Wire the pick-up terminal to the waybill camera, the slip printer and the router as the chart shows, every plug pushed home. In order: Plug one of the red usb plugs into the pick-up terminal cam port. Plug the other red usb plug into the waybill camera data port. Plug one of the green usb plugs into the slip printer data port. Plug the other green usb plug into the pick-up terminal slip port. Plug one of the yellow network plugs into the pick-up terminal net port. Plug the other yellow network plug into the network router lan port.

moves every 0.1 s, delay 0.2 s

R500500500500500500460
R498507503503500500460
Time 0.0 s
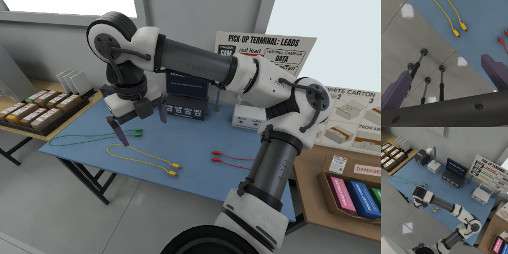C543 R467577323500600506573495568110e552547314

R494519509508499499460
R493532517512497500500
R495541526516496501500
R501545532517493503460
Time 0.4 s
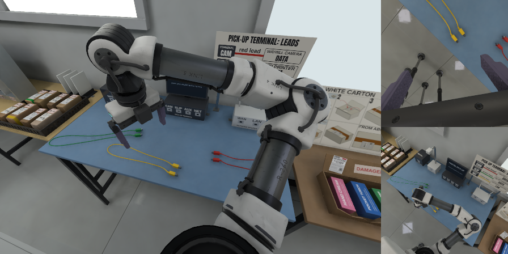C543 R465584327501599516572488568095e552549315

R507545535516491504460
R513543534514489504462
R518542532513488504500
R522542529512486504500
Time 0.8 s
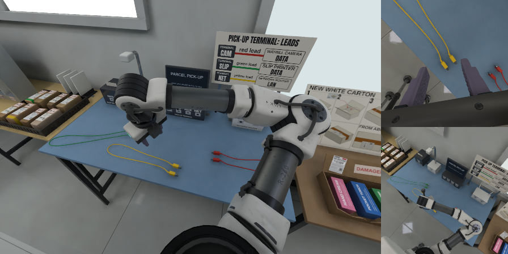C543 R468603341494593537564475572037e560561312

R525542525510484504500
R528541520508483504500
R530539514506483504500
R531536508504485504500
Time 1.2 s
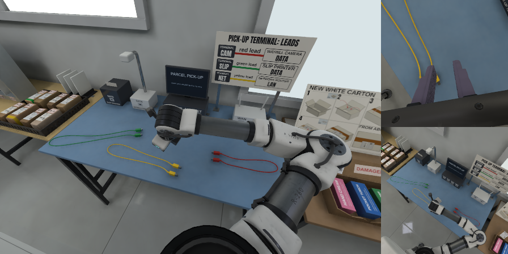C543 R478621351479586547549468581028e576579298

R532531504503486505500
R533526501501488506500
R534520498499490506500
R535514496497492507500
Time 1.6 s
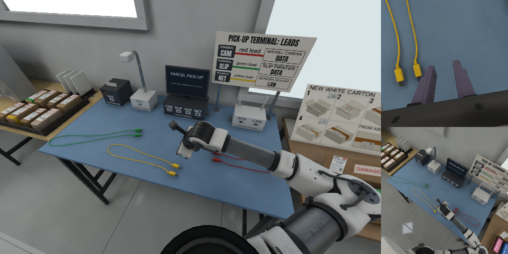C543 R491635354464582544533467588028e587591277

R538509496496493507500e508510461
R541505496493494508500e506509466
R544500495491494509500e502510474
R545498497489493510500
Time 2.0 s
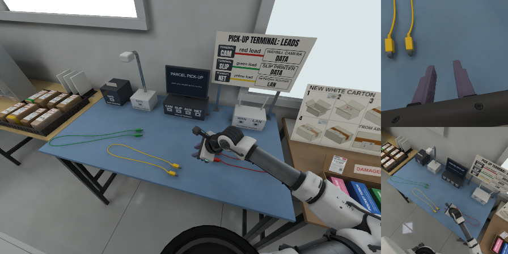C543 R507639352450580535527476593028e591596260

R545498498489491511500
R540502500490492511500
R533505502492493510500
R520505502495496507500
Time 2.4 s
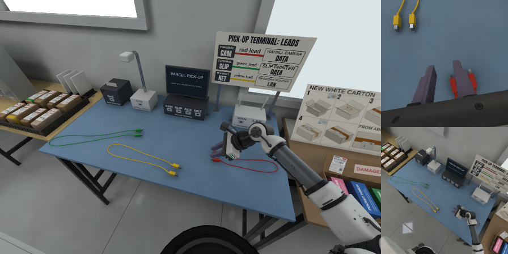C543 R526639351435574517519494598028e590600255

R508503501498498503500
hold
R500500500
hold
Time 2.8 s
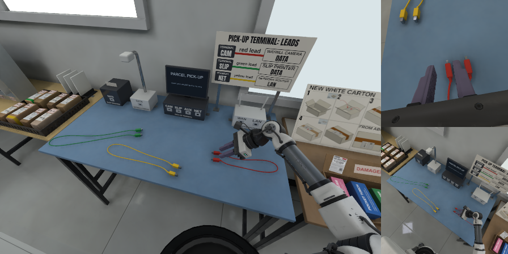C543 R531640351430570510514500599028e589603257

Re502492500
Re505479501
Re506469503
Re505467504
Re504466503
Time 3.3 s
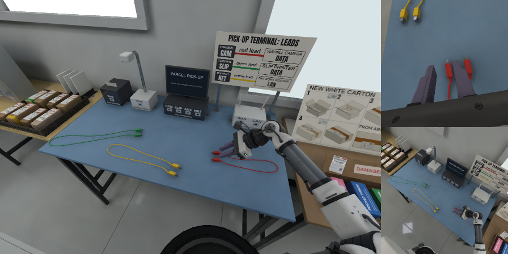C543 R531640351430571510514500599028e591595258

Re502471505
hold
Re500493502
hold
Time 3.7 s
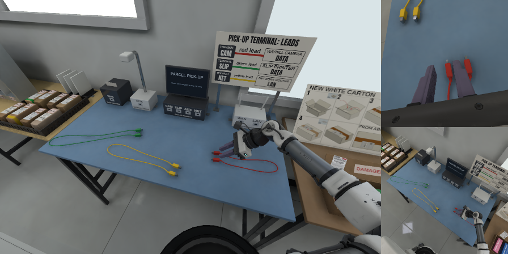C543 R531640351430571510514500599028e592584259

hold
R496510501500501499500
R492519502499501498500
R489523503499501498500
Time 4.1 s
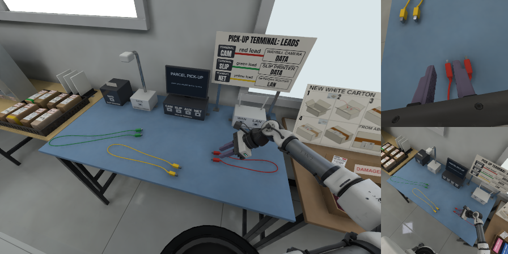C543 R531640351430571511515500599028e592584259

R491522503500501498500
R494518502
R498513501500500499500
R500507500
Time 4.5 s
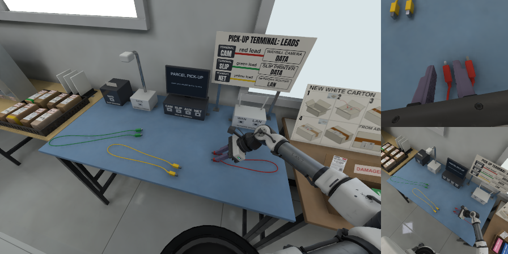C543 R527650352432573511516500599028e591587262

hold
hold
R500500500500500500482
hold
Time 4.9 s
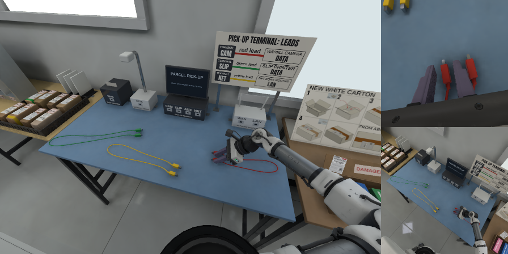C543 R527652353433573511516500599028e591587263

hold
hold
hold
hold
R500500500501500500500
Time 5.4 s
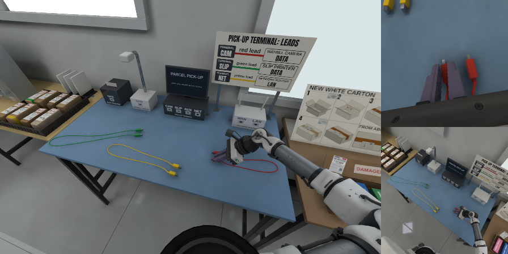C543 R527652353433573511516500599011e591587263

R500499498508500499497
R500499497515500498500
R500499496518500497500
R499500496518500497500
R499500496519500497500
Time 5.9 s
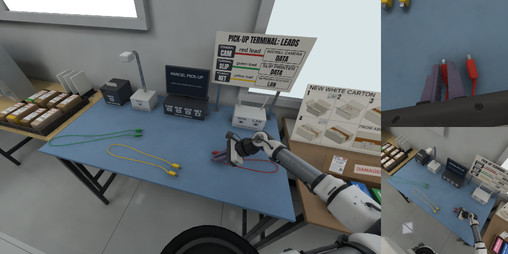C543 R526652352434572521516486598011e592590255

R499501496519500497500
R500502496518500497500
R499503496518500497500
R500503496518500497500
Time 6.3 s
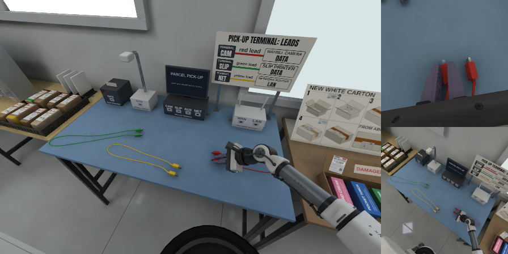C543 R526652350438566543514456588011e592595242

R499504496517500498505
R500503497510500499500
R500503498
hold
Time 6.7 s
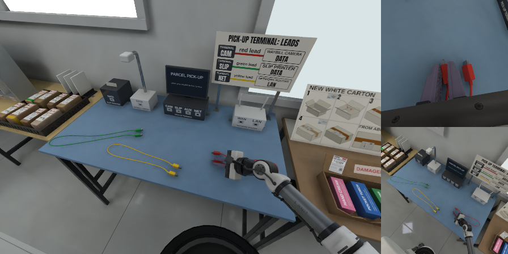C543 R526653349440556557513436576011e589604231

R500501500498500500500
R499501499493500501500
R499502498487500502500
R500501498484500502500
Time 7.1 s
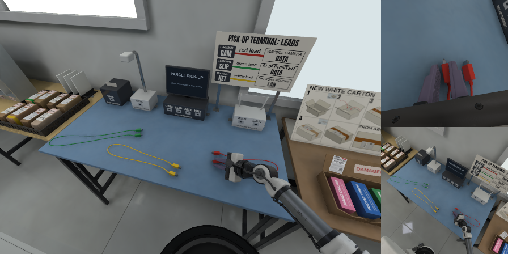C543 R526653349440556557513437576016e590602232

R500500498485499502500
R499500496486500502500
R499501494486500502504
R499503494485500502500
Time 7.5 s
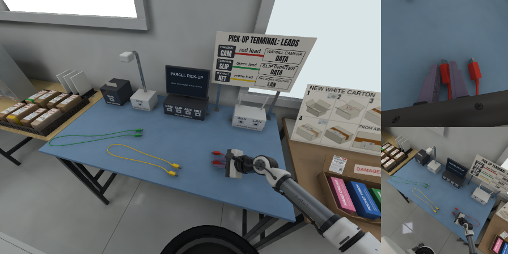C543 R526653348438565543514455588016e592595240

R499503496484500503500
R501501500485499504500
R503499505488499505500
R503501508491499506500
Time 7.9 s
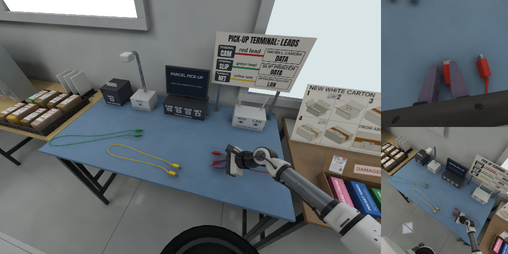C543 R525653346435570528515476596019e593591248

R503504509493500506500
R503505510494500505500
R502503511495500503496
R502501507494500502500
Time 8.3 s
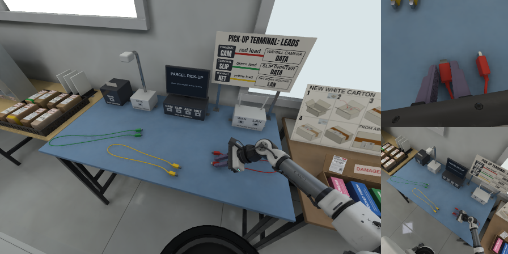C543 R527654349428567518516491598020e592594254

R500501501492500502500
R500504499
R500508499
R501507500
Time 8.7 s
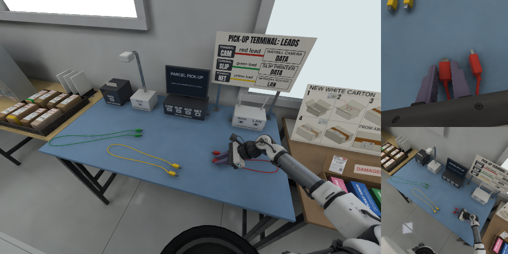C543 R527654351426567512516500599018e591594259

hold
hold
hold
hold
R496492504499502498491
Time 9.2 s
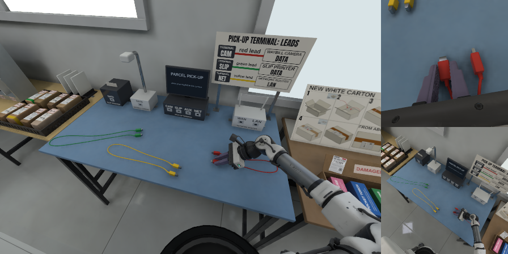C543 R527655351426566512516500599018e591595259

R491478509499505497491
R485469515500510496491e503465507
R480469519499515494500e501459512
R476475522498517494500
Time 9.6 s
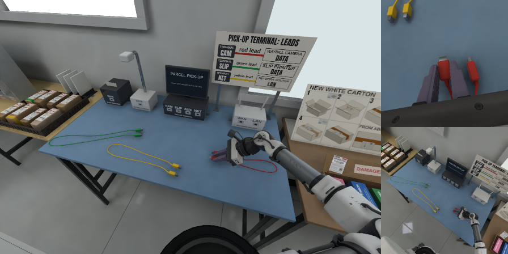C543 R524648354430569517524500597018e592587261

R474482524498518494500
R473488525498518495500
R472491525497518495500
R473495524497518495500
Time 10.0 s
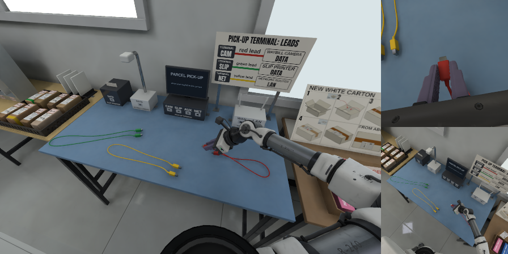C543 R513640364442576531548500588017e589569271

R473498524497518496500
R473499524498518497500e462456540
R473499524498518498500e463470537
R474499523498518499500e468483533
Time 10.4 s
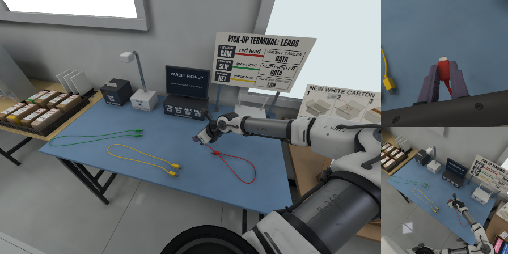C543 R500638376458581542571500571017e575547289

R474499524499519499500e477501530
R474499524500519500500e488521527
R474499525501520501500e493533526
R475499524502520501500e488530527
